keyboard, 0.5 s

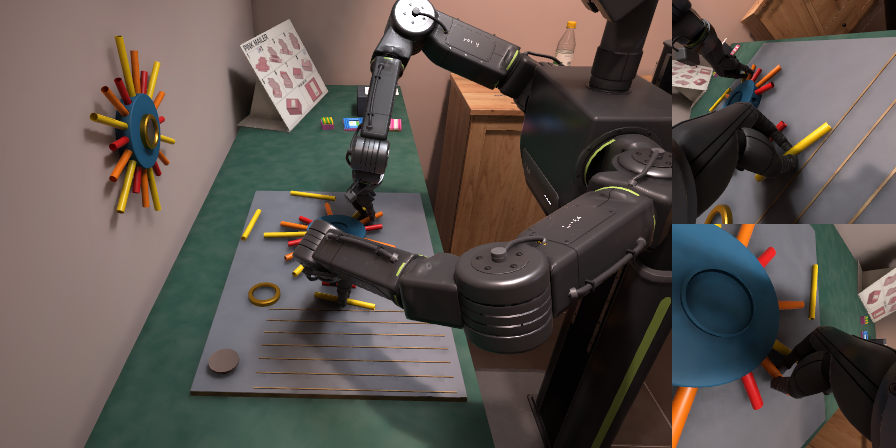R 78 602 952, 42 91 3, -58 25 78, 0, tips 12 32 105, 13 50 106, 5 37 57, -8 35 51, -18 34 46. L 18 611 686, 0 100 0, -27 0 -96, 0, tips 12 -29 104, 13 -47 105, 6 -37 56, -8 -34 50, -18 -34 46. Base. Camera 635, 0 55 84, 100 0 0

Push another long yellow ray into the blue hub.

R> a2 s2 z4 thumb 0 -8 1 index -1 8 1 L> d8 r35 w16 q24 x1
